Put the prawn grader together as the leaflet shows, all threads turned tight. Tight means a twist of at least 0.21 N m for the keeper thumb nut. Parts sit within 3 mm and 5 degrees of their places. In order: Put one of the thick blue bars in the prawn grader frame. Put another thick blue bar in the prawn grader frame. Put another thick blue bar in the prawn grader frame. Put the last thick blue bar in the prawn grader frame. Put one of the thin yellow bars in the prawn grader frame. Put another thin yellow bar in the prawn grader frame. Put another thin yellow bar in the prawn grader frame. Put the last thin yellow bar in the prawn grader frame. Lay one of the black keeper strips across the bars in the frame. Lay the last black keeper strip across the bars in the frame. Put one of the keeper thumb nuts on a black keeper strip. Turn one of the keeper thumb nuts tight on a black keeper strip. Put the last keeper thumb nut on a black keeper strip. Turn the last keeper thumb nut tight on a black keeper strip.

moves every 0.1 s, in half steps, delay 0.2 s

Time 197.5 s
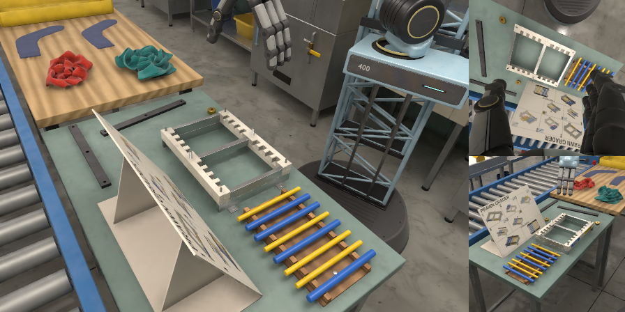C539 R512572440501600500581500442152t500408676i530590678m500590678r470590678e595453504

hold
R502504498t500503500i500497500m500497500r500497500
R503508494t500507500i500493500m500493500r500493500
R507512489500502500500t500510500i500490500m500490500r500490500
R508514487t500510499i500490499m500490499r500490499
R508518485500502498500t500509499i500490499m500490499r500490499
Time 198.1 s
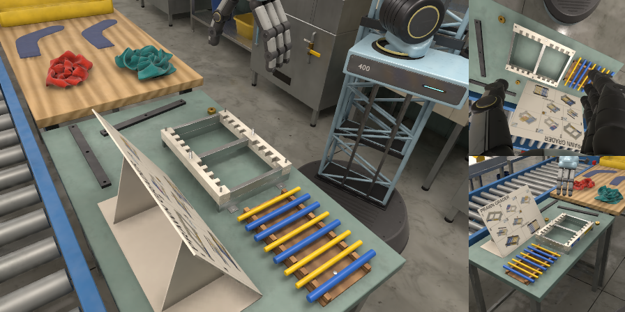C539 R513573439501600500581500442148t500413677i530584679m500584679r470584679e595454504

R510520481498502498500t500507500i500490500m500490500r500490500
R511522478498504500500t500507500i500490500m500490500r500490500
R513524476500504500500t500507500i500489500m500489500r500489500
R513528474500504498500t500507500i500489500m500489500r500489500
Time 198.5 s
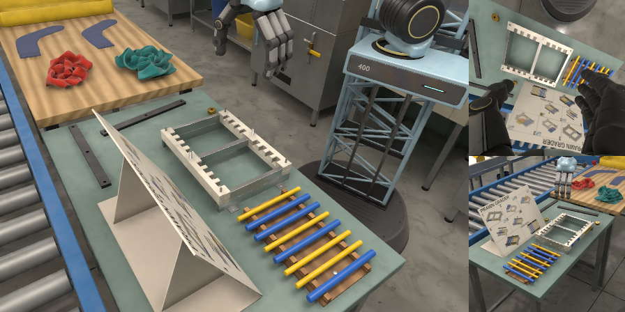C539 R514577436501600499580499440125t500423676i530571678m500571678r470571678e593454502

R512532472498506498500t500508499i500489500m500489500r500489500
R516532472498506498500t500508499i500489500m500489500r500489500
R518534471498506498500t500509500i500489500m500489500r500489500
R516536470498506498500t500509500i500489500m500489500r500489500
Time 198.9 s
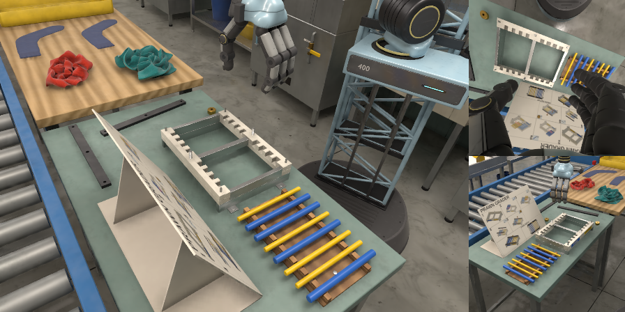C539 R517583430502600499578498437102t500432676i530558678m500558678r470558678e590456499

R516534470498508498500t500510500i500488500m500488500r500488500
R516532470498508498500t500511500i500488500m500488500r500488500
R516534470498506498500t500510500i500488500m500488500r500488500
R516534470496506499500t500510500i500489500m500489500r500489500
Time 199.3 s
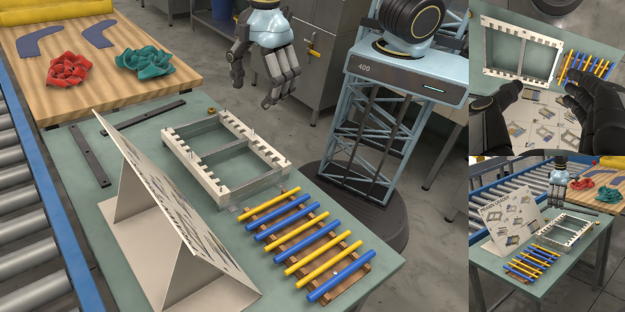C539 R521591423503600498574496433078t500442676i530544678m500544678r470544678e586458496

R516534470496508499500t500511500i500489500m500489500r500489500
R516534470498508498500t500511500i500488500m500488500r500488500
R516534470498508498500t500512500i500488500m500488500r500488500
R518534469498506498500t500512500i500495500m500495500r500495500
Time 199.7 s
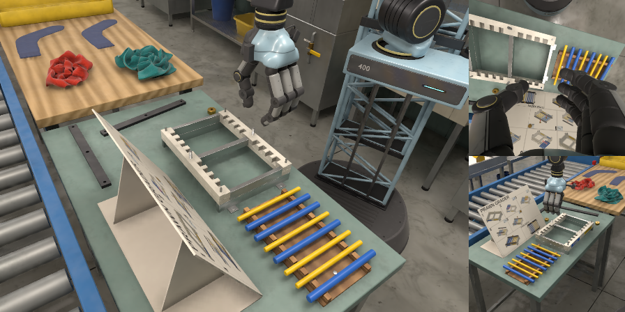C539 R525598417505600496570494429053t500454676i530530678m500530678r470530678e582461492

R516534472498506498500t500512500i500495500m500495500r500495500
R516534470498508498500t500512500
R516534470496508499500t500512500
R518534469496506499500t500504498i500497499m500497499r500497499
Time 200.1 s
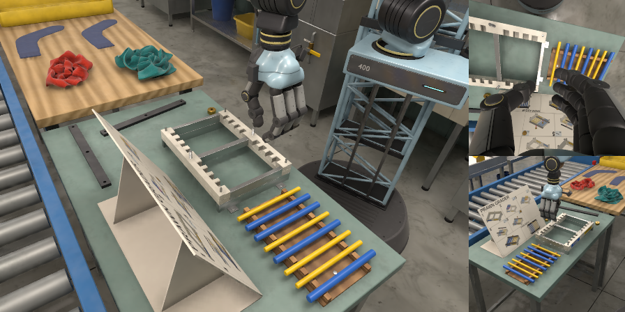C539 R528605410506600494566492426031t500468676i530521678m500521678r470521678e579464487

R518534469498506498500t500511496i500493498m500493498r500493498
R516534470498506498500t500503500i500500501m500500501r500500501
R516534470498506498500t500503500i500499500m500499500r500499500
R515536474498506498500t500509498i500496499m500496499r500496499
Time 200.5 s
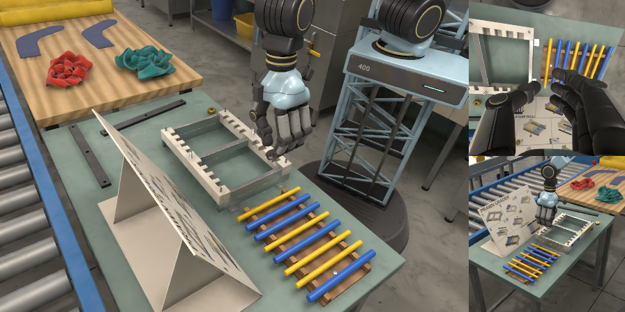C539 R532613403507599492562490423015t500478674i530516677m500516677r470516677e575467482

R514536472498506500500t500500501i500502500m500502500r500502500
R513538474498506500500
R513542478498504498500
R510544485498504498500
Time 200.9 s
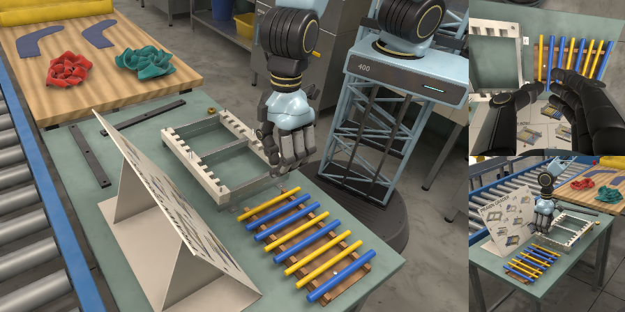C539 R535621397507599491559488420011t500482674i530516677m500516677r470516677e572471476

R505546489
R503544494
R501542496
R502538500
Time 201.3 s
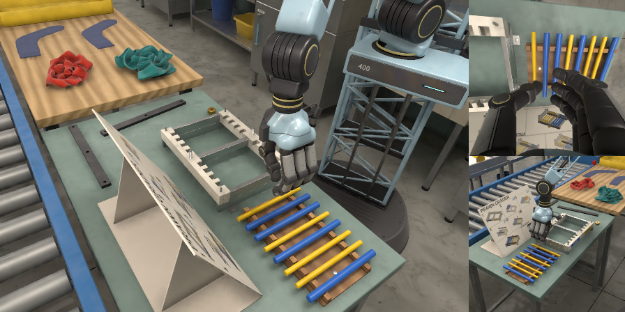C539 R537631394508599490557487419017t500479676i530519678m500519678r470519678e569476471

R502536500
R500534500
R500530500
R500526500
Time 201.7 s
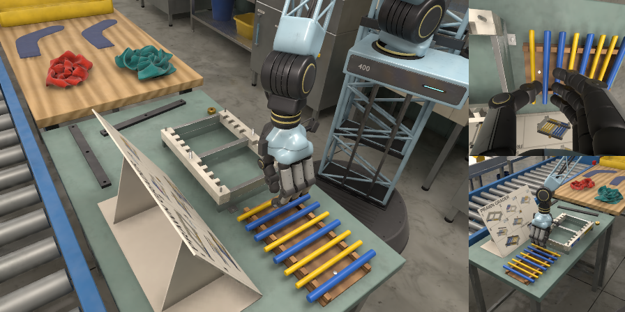C539 R537639393508599490557487419017t500479676i530519678m500519678r470519678e565480467

R500524502
R500520502
R500516500
R500510500
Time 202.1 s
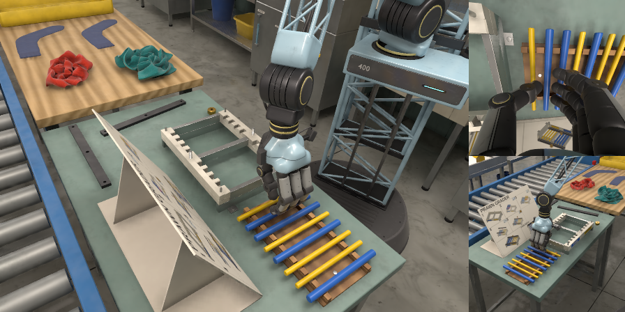C539 R537645394508599490557487419017t500479676i530519678m500519678r470519678e563484464

hold
hold
R502502500
R506512497t500503500i500497500m500497500r500497500
R508522497t500504500i500496500m500496500r500496500
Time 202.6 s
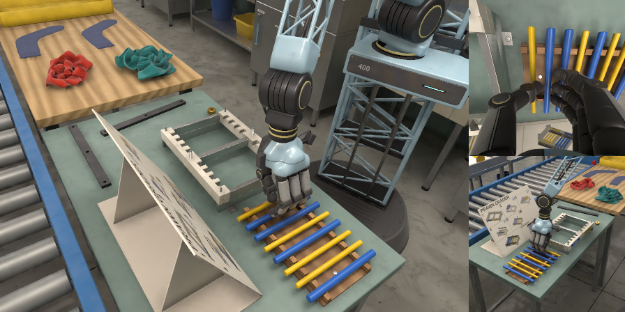C539 R537646394508599489557487419017t500479676i530519678m500519678r470519678e562485463

R508528497t500504500i500495500m500495500r500495500
R506528497t500503499i500499499m500499499r500499499
R504522497t500511496i500495498m500495498r500495498
R504520497t500509497
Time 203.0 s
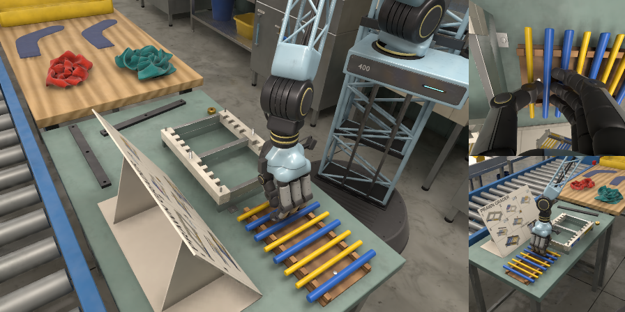C539 R538651393508599490557487419010t500482676i530516678m500516678r470516678e561487461

hold
Ri500496499
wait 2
R502508498
R504496497
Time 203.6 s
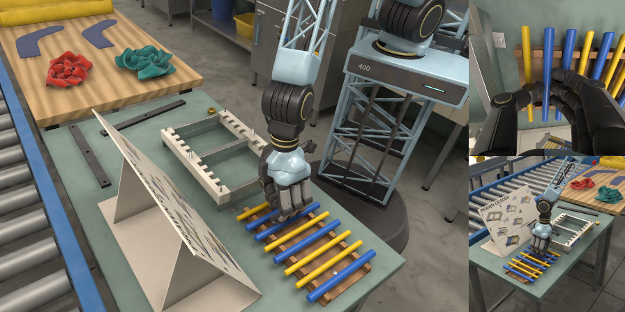C539 R538652393507599489557487419009t500484675i530515677m500515677r470516677e560488460

R504484497
R502470500
R500452500t500509496
R496440503
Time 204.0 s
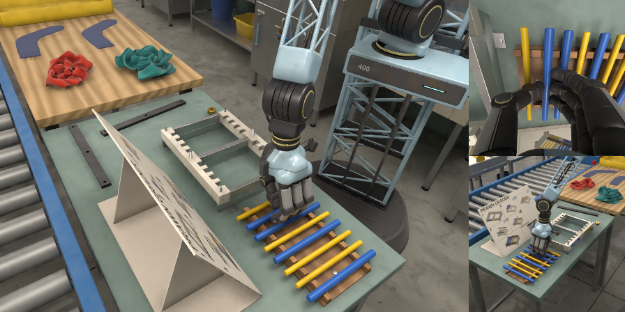C539 R539650392508599490557487419009t500483675i530515677m500515677r470515677e561487461

R488430516498500500500
R474432534498500498500i500495499
R459454556497500496500
R445482572497500496500
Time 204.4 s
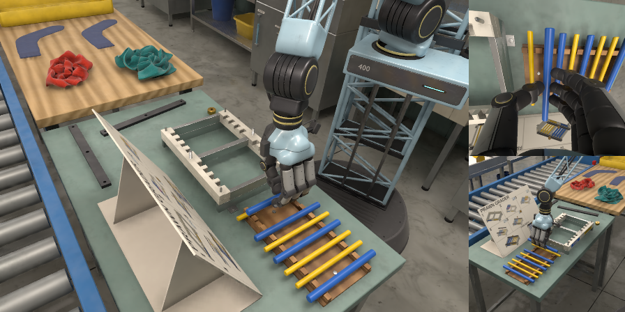C539 R537637395507599489557487419008t500483675i530515678m500515677r470515677e565480467

R442500578497500496500
R445504574498500498500
R454510565498500498500
R462516551
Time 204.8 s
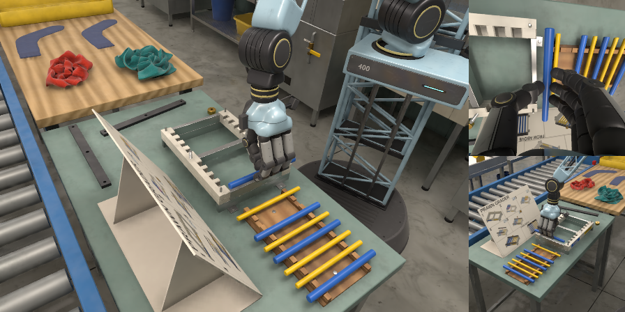C539 R526633410509599487556484419009t500483675i530515678m500515677r470515677e562477481

R476524531
R488528514
R497520504
hold
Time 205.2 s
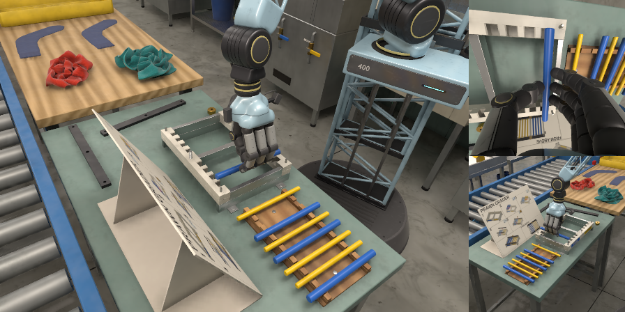C539 R519637419510598486556482419009t500483675i530515678m500515677r470515677e556479488

hold
hold
R504504497
R506506497502498498500
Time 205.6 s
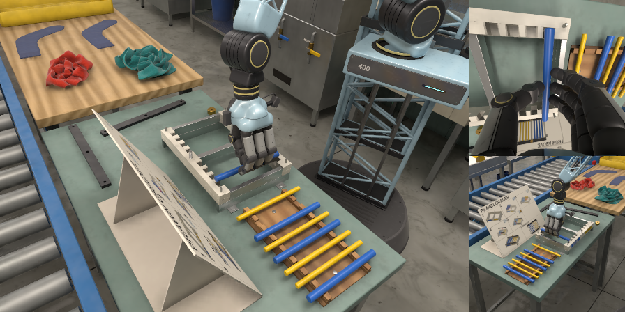C539 R519639419510598486556483419009t500483675i530515678m500515677r470515677e555480488

R504510499
R502514500
R502516500
R500514500
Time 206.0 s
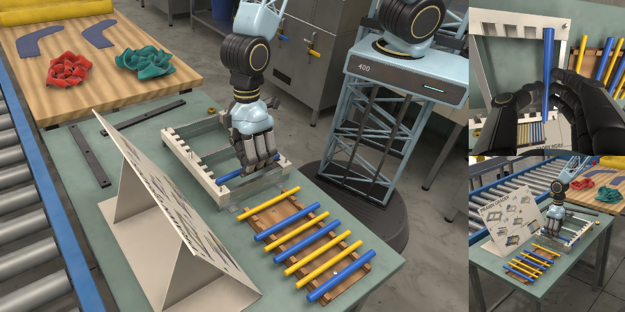C539 R520641419511598487557483420009t500483675i530515678m500515677r470515677e554481487

R498514500
R500514502
hold
hold
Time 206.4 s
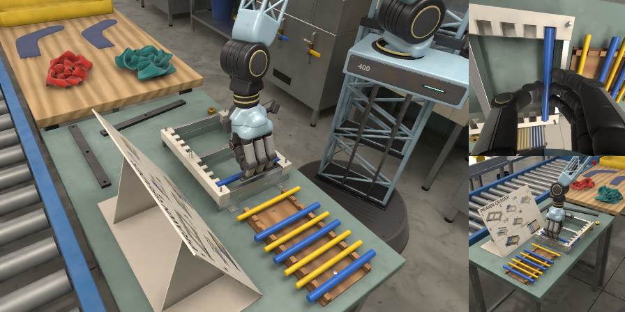C539 R520644419511598487557483420009t500483675i530515678m500515677r470515677e552483486

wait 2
Rt500507497i500496498m500497499r500497499
R500500500t500502500i500499500m500499500r500499500
Rt500499500i500501500m500501500r500501500
hold
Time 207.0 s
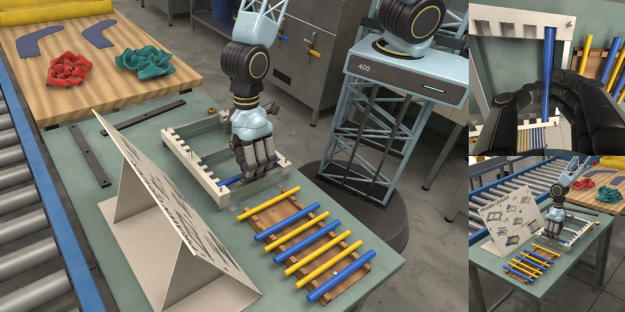C539 R520644419511598487557483420009t500483675i530515678m500515678r470515677e552484486

Ri500501500m500501500r500501500
Rt500499500i500501500m500501500r500502500
Ri500502500m500502500
Rr500502500
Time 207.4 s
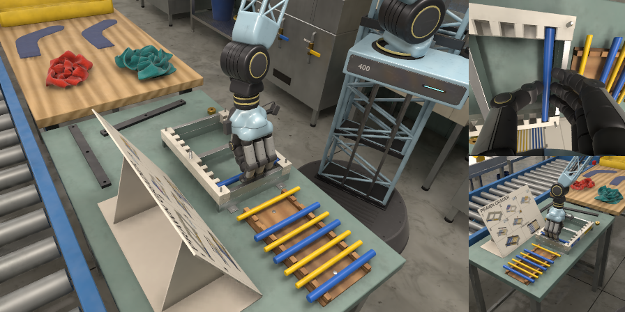C539 R520645419511598487557483420011t500482676i530516678m500516678r470516678e552484486

R500496500i500502500r500502500
R500482498r500502500
R503468496r500501500
R514458482502500502500t500499500i500501500
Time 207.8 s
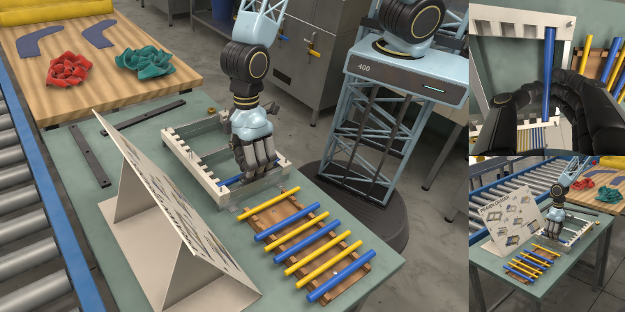C539 R520644419511598487557483420013t500481676i530518678m500518678r470518677e552484486

R527458462505500505500t500498500
R542472440507502507500
R552488424509502507500m500501500
R555498416509500507500
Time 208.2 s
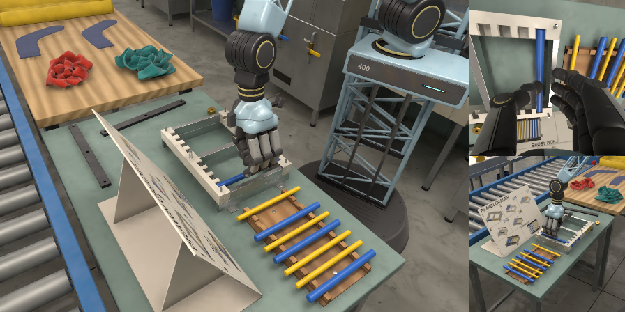C539 R522636415509599488557485419014t500480676i530519678m500518678r470519677e558479484

R557502416507500507500
R556508422505500505500r500500501
R551516429
R537532447502500502500
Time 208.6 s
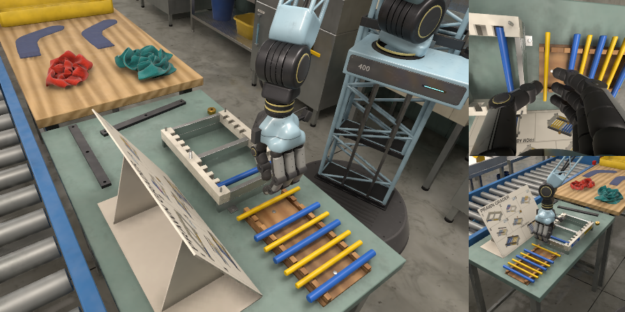C539 R534635398504600494557493418016t500479676i530519678m500519678r470519677e568478468

R524544465
R514546482
R503538494
R500520500
